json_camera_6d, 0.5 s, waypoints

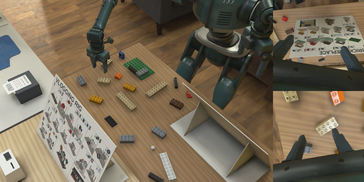R -190 -119 1552, 0 68 74, 84 40 -37, 62. L 409 -106 1081, 0 68 73, 33 69 -64, 110. Base. Camera 1144, 0 -68 -73
{"right": {"position": [-0.190, -0.119, 1.552], "rotation": [0.546, -0.619, 0.564, 0.838, 0.400, -0.371], "gripper": 0.062}, "left": {"position": [0.409, -0.106, 1.081], "rotation": [0.945, -0.241, 0.221, 0.327, 0.694, -0.641], "gripper": 0.110}, "base": [0.000, 0.000, 0.000]}

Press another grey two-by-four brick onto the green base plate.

{"right": {"position": [-0.294, -0.103, 1.542], "rotation": [0.861, -0.374, 0.344, 0.508, 0.638, -0.579], "gripper": 0.062}, "left": {"position": [0.409, -0.105, 1.081], "rotation": [0.945, -0.241, 0.220, 0.327, 0.695, -0.641], "gripper": 0.110}, "base": [0.000, 0.000, 0.000]}
